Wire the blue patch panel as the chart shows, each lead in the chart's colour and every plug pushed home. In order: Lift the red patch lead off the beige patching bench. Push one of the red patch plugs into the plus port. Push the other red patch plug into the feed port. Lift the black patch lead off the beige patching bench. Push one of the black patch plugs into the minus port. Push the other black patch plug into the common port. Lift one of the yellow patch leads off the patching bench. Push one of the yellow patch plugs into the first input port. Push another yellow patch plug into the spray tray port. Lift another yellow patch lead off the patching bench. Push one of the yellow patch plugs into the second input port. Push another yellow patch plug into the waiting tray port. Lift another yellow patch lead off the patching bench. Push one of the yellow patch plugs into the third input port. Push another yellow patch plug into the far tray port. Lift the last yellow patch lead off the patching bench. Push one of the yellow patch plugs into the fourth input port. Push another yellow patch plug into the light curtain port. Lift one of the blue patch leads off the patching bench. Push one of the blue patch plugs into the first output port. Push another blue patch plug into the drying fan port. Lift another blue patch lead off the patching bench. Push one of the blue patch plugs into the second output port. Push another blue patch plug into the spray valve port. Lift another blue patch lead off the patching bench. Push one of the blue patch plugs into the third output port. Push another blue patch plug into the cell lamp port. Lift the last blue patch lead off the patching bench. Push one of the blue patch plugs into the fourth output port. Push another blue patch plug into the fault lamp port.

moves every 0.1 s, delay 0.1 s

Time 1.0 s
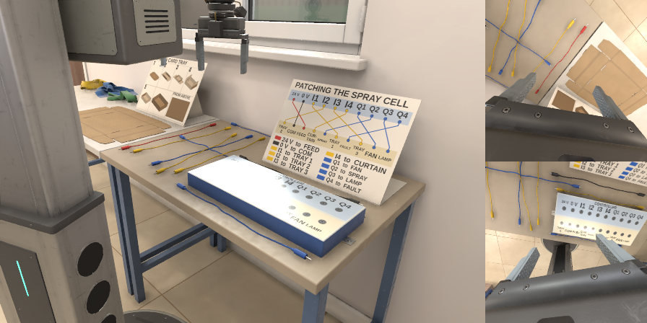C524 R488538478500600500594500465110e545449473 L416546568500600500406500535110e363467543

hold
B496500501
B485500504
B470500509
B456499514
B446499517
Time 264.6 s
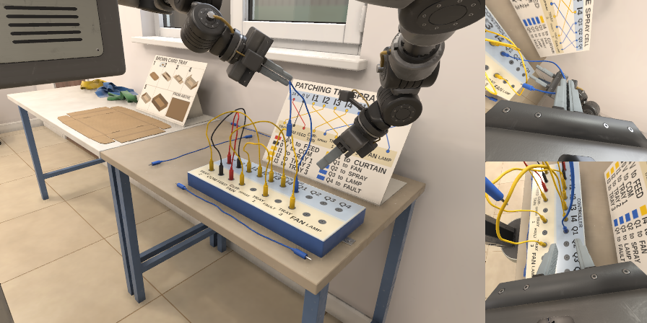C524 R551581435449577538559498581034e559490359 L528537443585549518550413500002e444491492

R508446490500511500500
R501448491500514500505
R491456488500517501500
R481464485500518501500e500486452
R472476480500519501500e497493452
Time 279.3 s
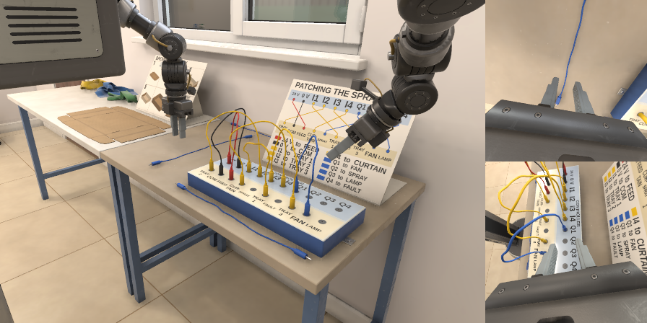C524 R555578435447577536556500583036e559489362 L447603527500600500575500434029e399493519

L504532504501497500497
L503529503
L503524502500498499500
L502517502500499499500
L500512501
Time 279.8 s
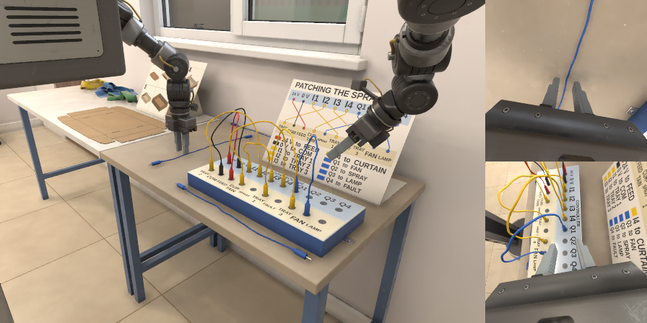C524 R555578435447577536556500583036e559489362 L448617529500600500578500437026e405505514

L500508500
L500505500
hold
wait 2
L500501500500500500474
hold
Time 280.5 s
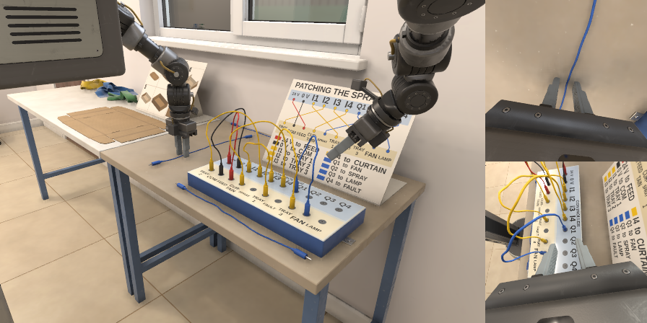C524 R555578435447577536556500583036e559490363 L448620529500600500578500437026e407508512

hold
hold
hold
hold
hold
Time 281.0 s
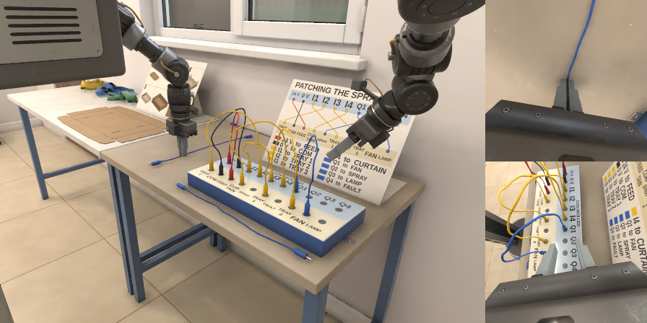C524 R555578435447577536556500583036e559490362 L449620529500600500577500437002e407508512

hold
L500497501
L500492501
L503483503
L506474504
L512465507
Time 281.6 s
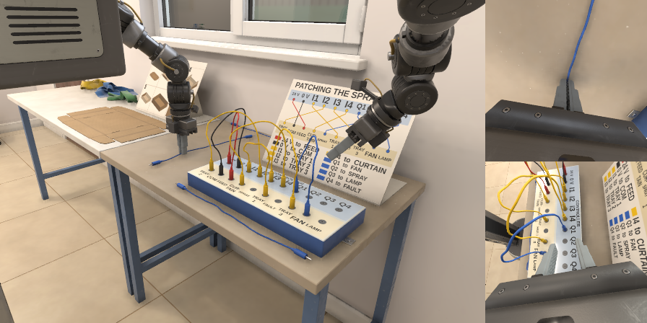C524 R555578435447577536556500583036e559490363 L449615530500600500578500437002e406504514

L516459510500500499500
L521457513500500497500
L525458514500499495500
L528459516500499494500
L531459516500499492500
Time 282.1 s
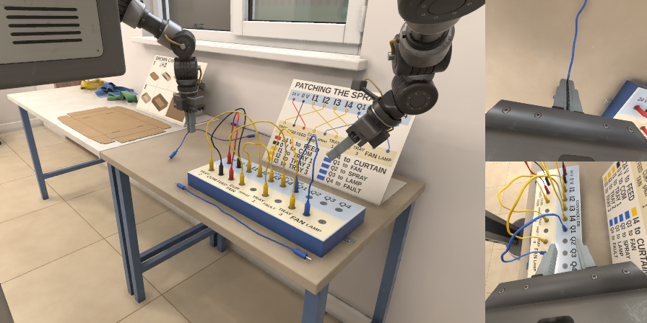C524 R555578435447577536556500583036e559490363 L459595536505600500578496437002e408491516

L532460516500499490500
L533460518501499488500
L532461519501499488500
L531462521501499488500
L531462521500499488500
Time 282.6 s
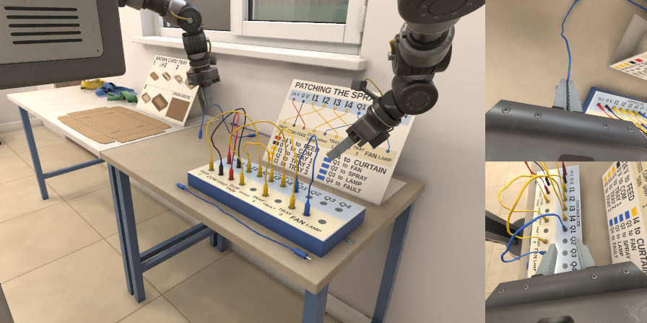C524 R555578435447577536556500583036e559490362 L474577544521598502577484438002e408484517

L530461523500500487500
L529460522501500487500
L528458520501500487500
L527456516500500488500
L524455511499501489500
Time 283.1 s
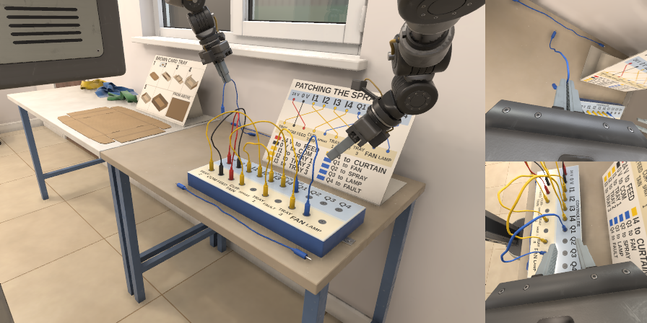C524 R555578435447577536556500583036e559490362 L490554555544590502572466439002e412476516

L521452504499502490500
L517452495498503492500
L512451486497504494500
L507452477496506495500e489471501
L502455471496507497500e486472502
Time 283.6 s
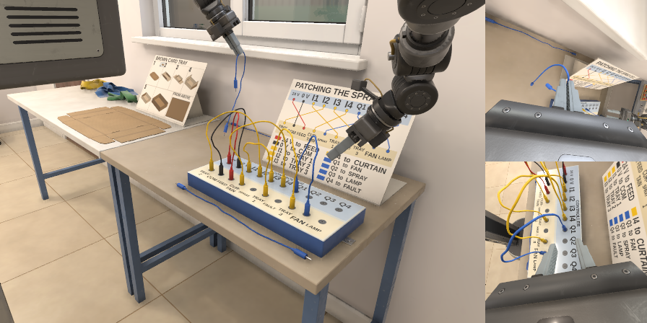C524 R555578435447577536556500583036e559490362 L499532555556583498564455437002e412468516

L500457466495508499500
L501461461495508500500
L503465458495508500500
L507470456495509500500
L511474454495509500500
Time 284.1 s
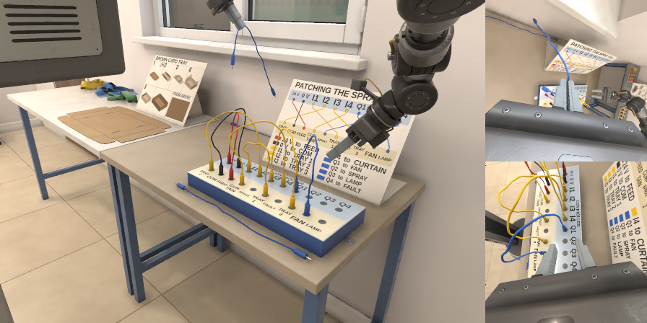C524 R555578435447577536556500583036e559489363 L500512537557581484554449433002e406456516

L516480451495509500500
L519486452495508501500
L524490451495509500500
L526493451495508500500
L526496452495508500500
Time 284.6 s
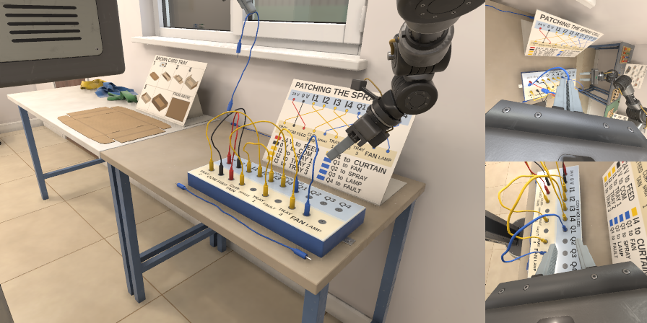C524 R555578435447577536556500583036e559489363 L510502511553579468543443430002e415451511

L526497452495508500500
L527496453496508500500
L527496452496507500500
L527497452496507500500
L527498453495508500500
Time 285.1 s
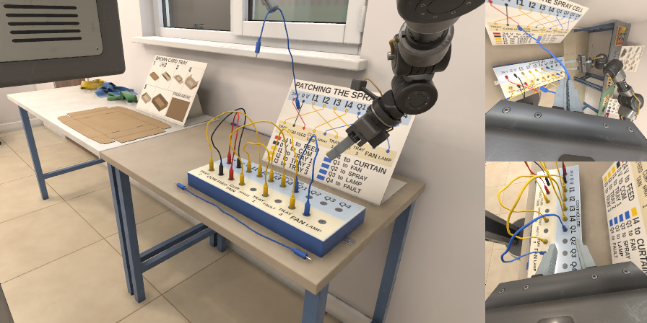C524 R555578435447577536556500583036e559489363 L524500487547576455534438430002e430451502

L527500453495508500500
L526505454496508500500
L524511457496508500500
L522517460496507499500
L517521464496506499500
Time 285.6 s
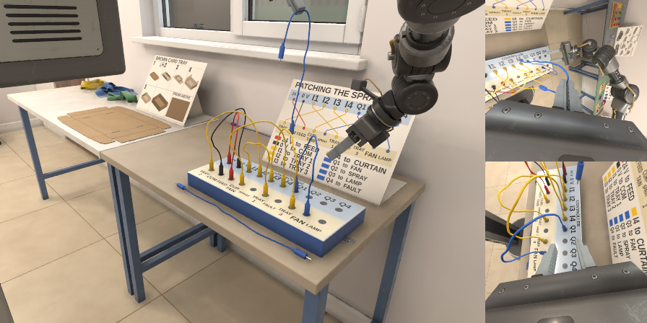C524 R555578435447577536556500583036e559489363 L537503464539572443524432431002e447455487

L512522469497504500500
L505520471498503500500
L500517471
L496514473
L494512473
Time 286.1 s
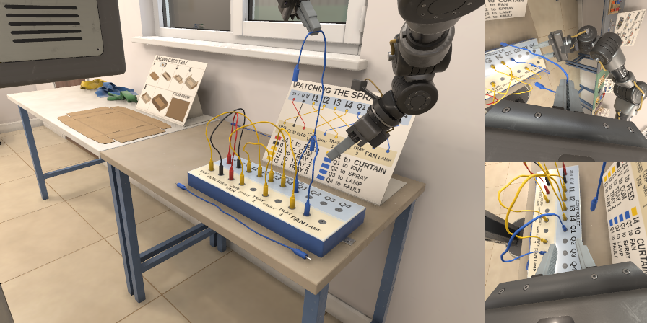C524 R555578435447577536556500583036e559489363 L541512449536570438520430432002e451461484

L495509476
L496508479
L497506484499501500500
L497504489
L498501495
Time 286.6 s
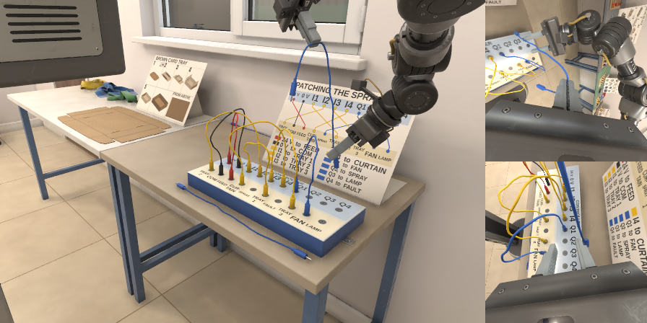C524 R555578435447576536556500583036e559489363 L539517437536570438519429432002e450467486

hold
hold
hold
L500500500
hold
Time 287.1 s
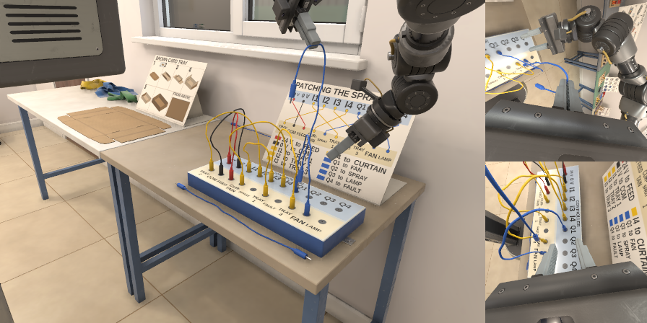C524 R555578435447577536556500583036e559489363 L539517436536569437519429432002e450467486

hold
hold
hold
hold
hold
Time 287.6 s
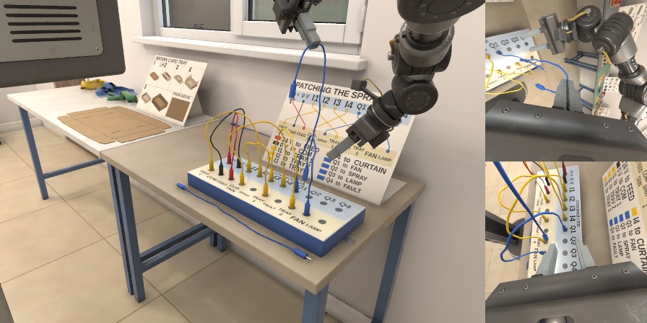C524 R555578435447577536556500583036e559489363 L539518436536569437519429432002e450467486

hold
hold
hold
hold
hold
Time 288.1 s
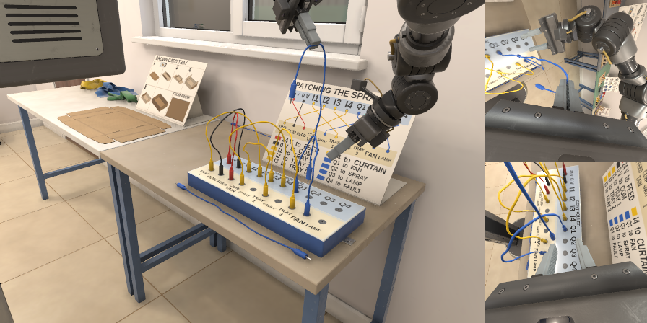C524 R555578435447577536556500583036e559489363 L539518436536569437519429432002e450467486

hold
hold
hold
hold
hold
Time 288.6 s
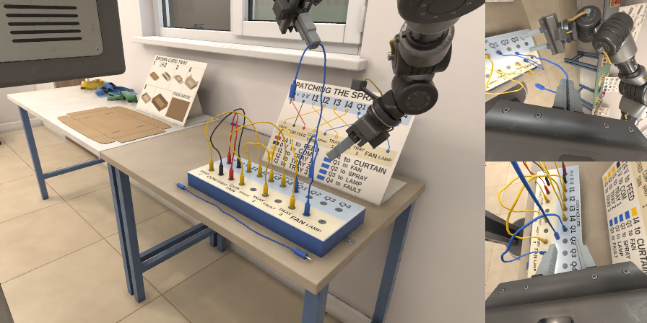C524 R555578435447577536556500583036e559489363 L539518436536569437519429432002e450467486

hold
hold
hold
hold
hold
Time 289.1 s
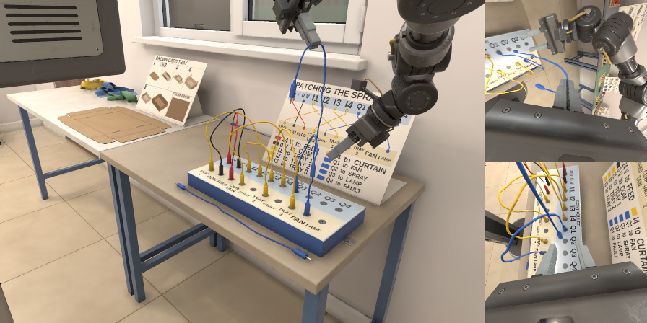C524 R555578435447577536556500583036e559489363 L539518436536569437519429432002e450467486

hold
hold
hold
hold
hold
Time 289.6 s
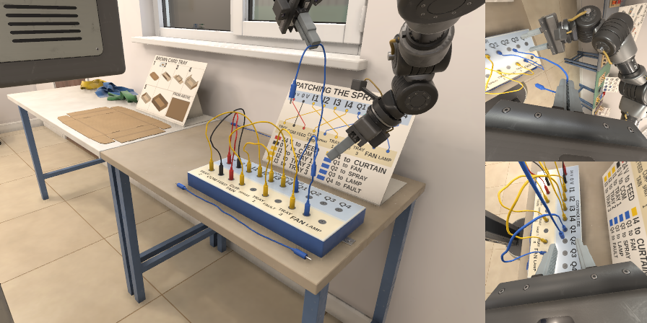C524 R555578435447577536556500583036e559489363 L539518436536569437519429432002e450467486

hold
hold
hold
hold
hold
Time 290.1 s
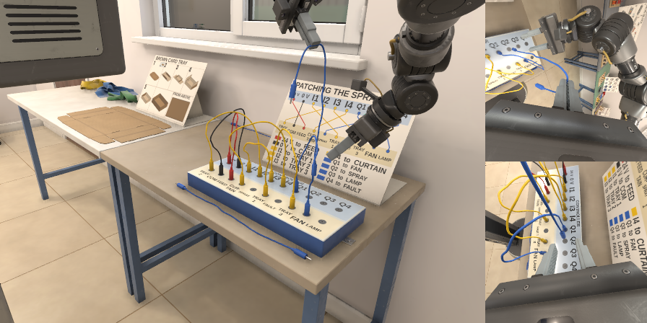C524 R555578435447577536556500583036e559489363 L539518436536569437519429432002e450467486

hold
R497502500499500499500
R494505501498500499500
R491509503497500499500
R488512504496500500500
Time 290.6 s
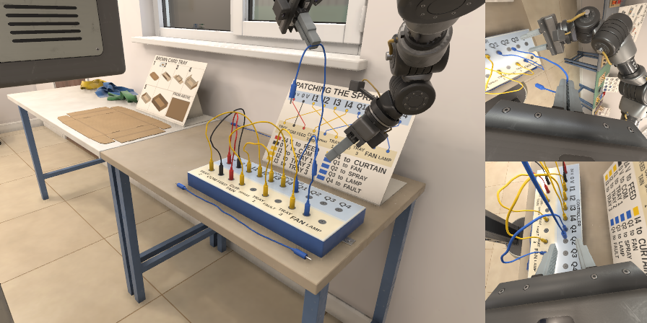C524 R554579435447577535556501583036e559490363 L539518436536569438519429432002e450467486

R486515505496501500500
R486517506497501499500
R487517506
R490514506
R493510505500500500500
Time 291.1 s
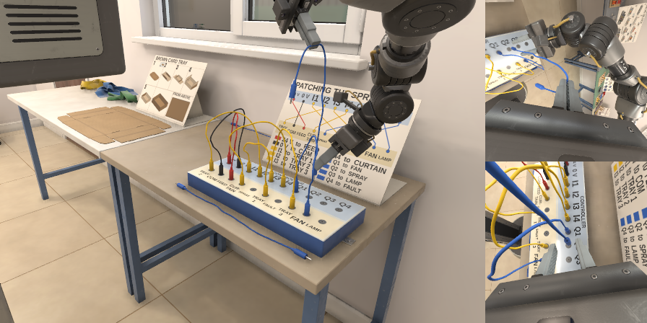C524 R547587438448580531557505582036e556495368 L539518436536569438519429432002e450467486

R495507503
hold
R500500500500500500500
hold
hold
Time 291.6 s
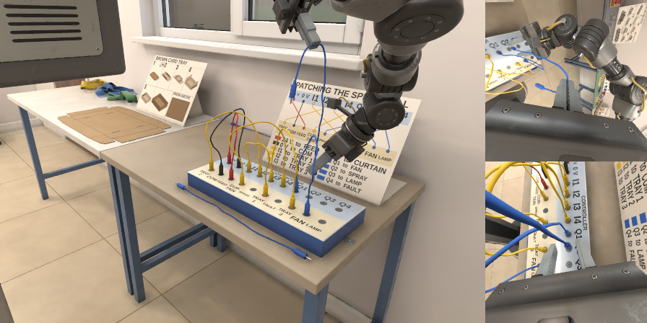C524 R545590439448580531557505582036e555497369 L539518436536569437519429432002e450467486

hold
R499500500500500500464
hold
R500500500
hold
hold
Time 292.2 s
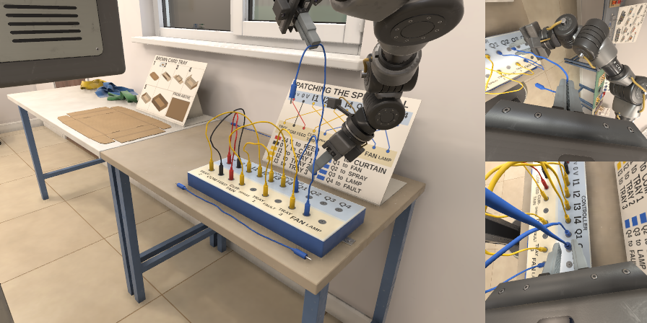C524 R546590439448580531556505582011e555497369 L539518436536569437519429432002e450467486

hold
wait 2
R499502499501500500500 L498503500
R498504499502500500500 L497506500
R497509498503500500500 L494512500
R496513498504500500500 L492517500
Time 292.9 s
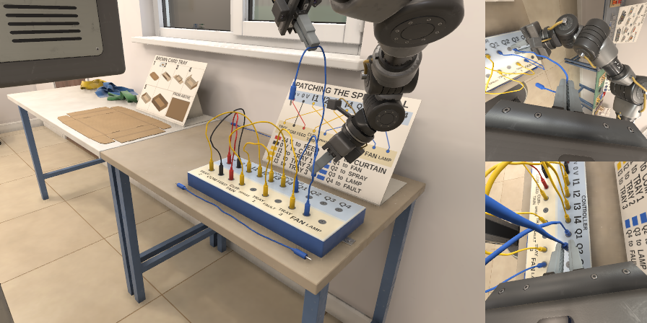C524 R545591439448579532556504582010e555498368 L538519436536569438519429432002e449469487

R496518498504500500500 L490522501
R498518499503500500500 L489525501
R499517500 L488527501
R499514500 L487527501
R499512500 L488524500
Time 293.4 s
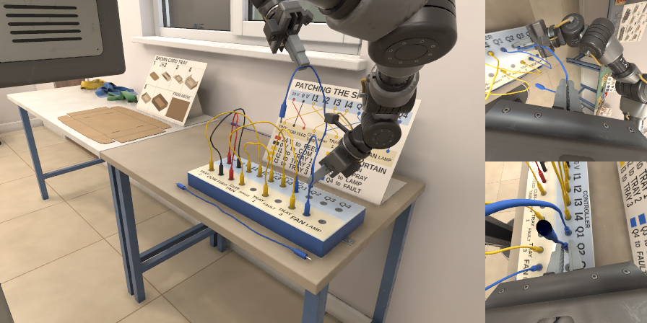C524 R544599438448577536556500583010e553505368 L533531436536569438519429432002e445478492

R500510500 L490520500
R500509499 L493514500
R500509500 L496509500
R500510500 L499504501
R500509500
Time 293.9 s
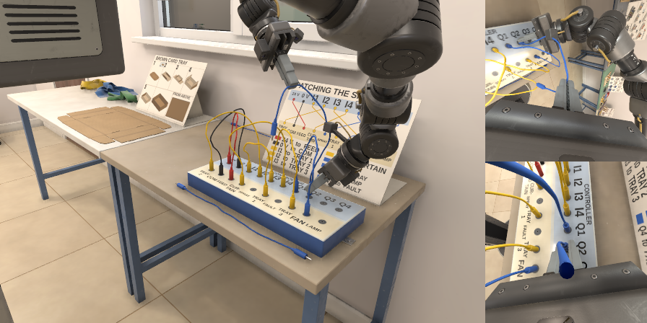C524 R544604438447577536556500583010e551508370 L529539436536569438519429432002e443483494

R500509500
R500508500
hold
hold
hold
hold
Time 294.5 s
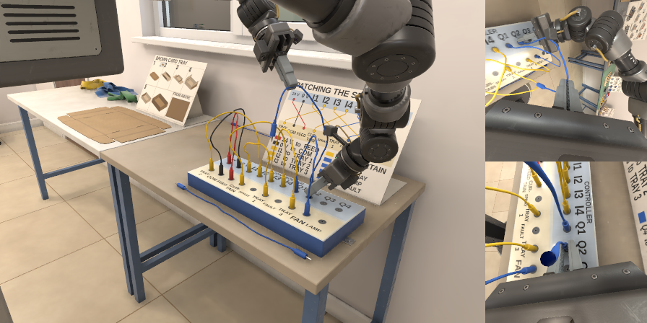C524 R544605438447577536556500583010e551509370 L529539436536569438519429432002e443483494

L502501501
hold
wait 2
R500504500
R500502500499500499515
hold
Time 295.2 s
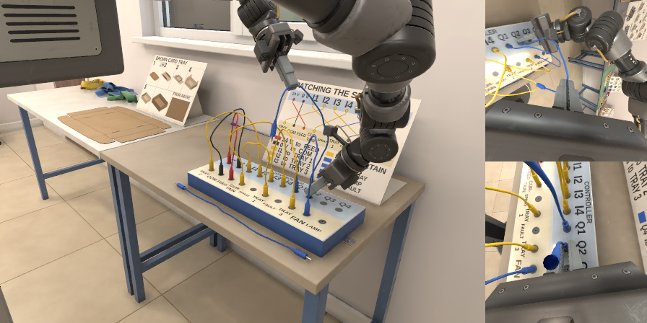C524 R544605438447577536556500583010e551509370 L529540436536569438519429432002e443483494

hold
hold
hold
hold
hold
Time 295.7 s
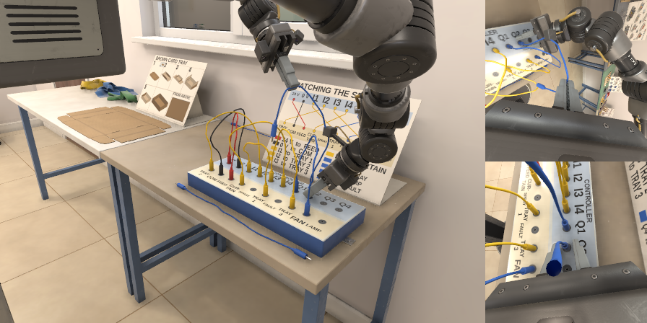C524 R544606438448577536556500583025e551509370 L530540437536569437519429432002e443483494

R500499500
hold
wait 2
R502496498
R505491496500500500505
R511483492 L500500500
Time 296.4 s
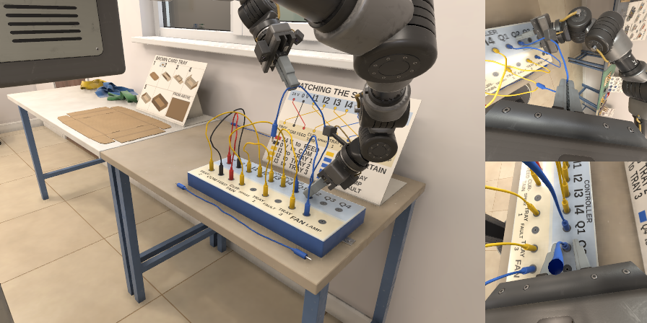C524 R544605438448578535556500583025e551509370 L530540437536569437519429432002e443483494

R516477488
R522467485
R526461482500501500504e515468480
R527455482500502500500e515464477
R524451483500504501500e513464474
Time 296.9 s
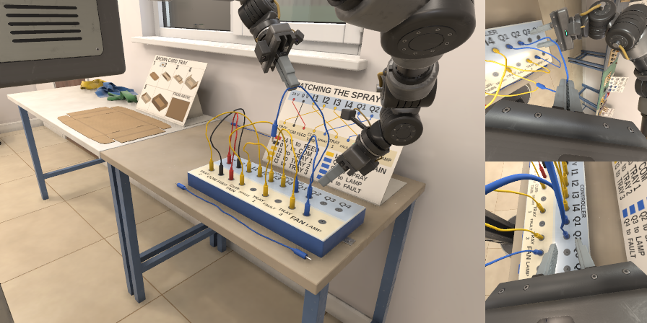C524 R555589430448578536557500582034e559494360 L530540437536569437519429432002e443483494

R519448487500507501500
R515446490500510501500
R505447492500513500500
R494451492500515500504
R480461492501517500500
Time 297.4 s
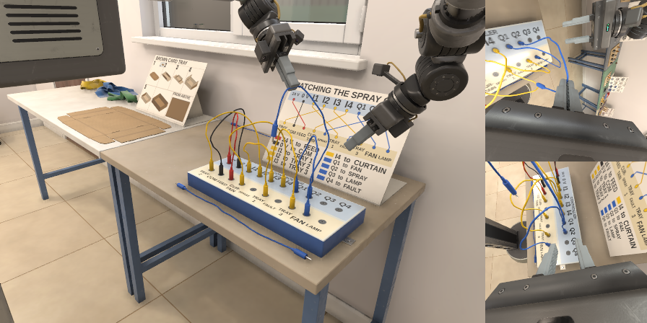C524 R562566425454577543568500573034e563481345 L530540437536569437519429432002e443483494

R468470492501518501500
R457481491500519501497e497499458
R450488492500519501500e496501467
R446494494501519501500e496503478 Le501496501
R446496498501518501500
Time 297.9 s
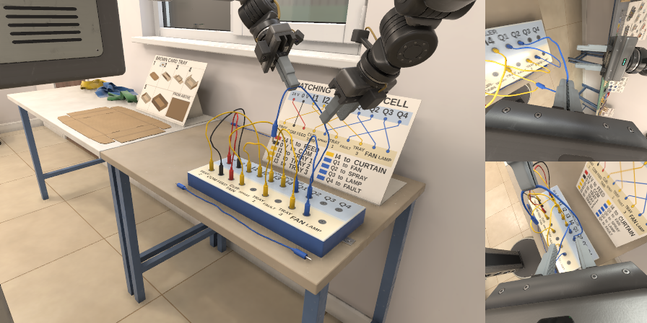C524 R545552421470577556588500547035e562478322 L530540436536569437519429432002e443484494

R452497502501517501500
R459498506500514500500
R471499508500510500500
R482500508500507500500
R492500505
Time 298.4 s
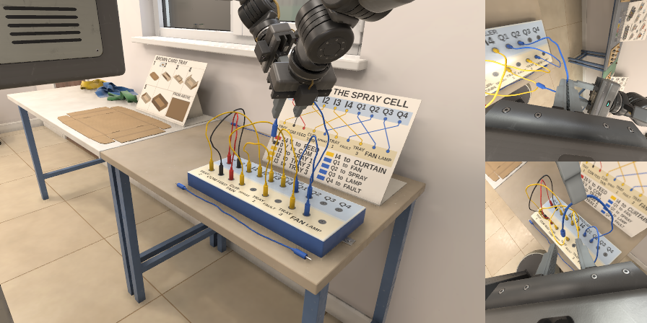C524 R522550422487577563598500521035e562481327 L530540437536569437519429432002e443482494

hold
hold
hold
hold
R500502502499500502500
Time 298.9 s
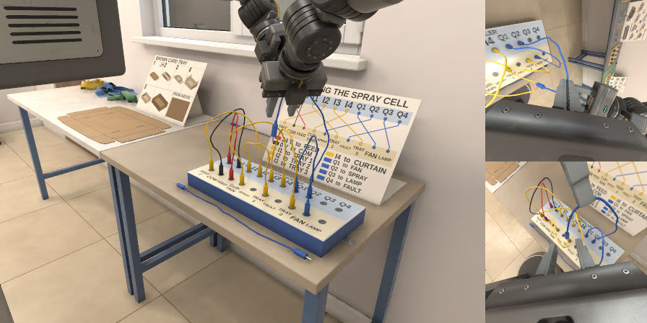C524 R521550423488577563598500519035e562481328 L530540436536569438519429432002e443482494

R500505504498500504500
R501509507497500505500
R500512510497500506500
R499516513497500506500
R498519515497500506500
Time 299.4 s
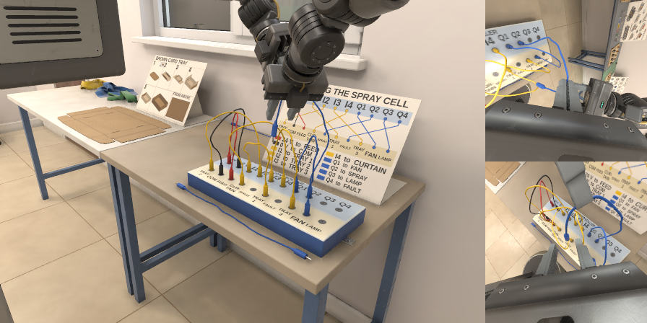C524 R521554426483578561598507519035e563482331 L530540437536569438519429432002e443482494

R497518514
R496515511
R497510507
R498507505e500500508
Re500498505
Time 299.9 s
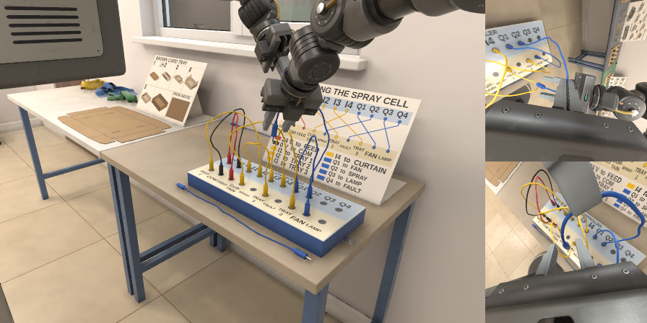C524 R520562432479578558597513518035e562488339 L530540437536569437519429432002e443482494

R499500501500500500500
hold
R500500500
R500500500
R500500500500500500464
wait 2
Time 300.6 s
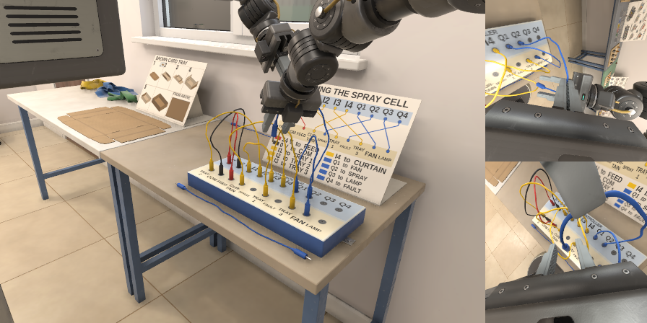C524 R520563433479578558597513518035e562487340 L530540437536569437519429432002e443482494

hold
hold
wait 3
L500500500500500500528
hold
hold
